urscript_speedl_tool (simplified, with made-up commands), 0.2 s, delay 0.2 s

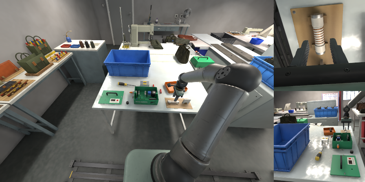R 337 629 516, 0 100 0, 5 0 100, 40. Base. Camera 703, 0 72 69, 100 0 0

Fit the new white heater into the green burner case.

speedl(in_tool([0.000, -0.001, 0.042, 0.00, 0.00, 0.00]), a=5)
rq_move(161)
set_base([0.000, 0.000, 0.00])
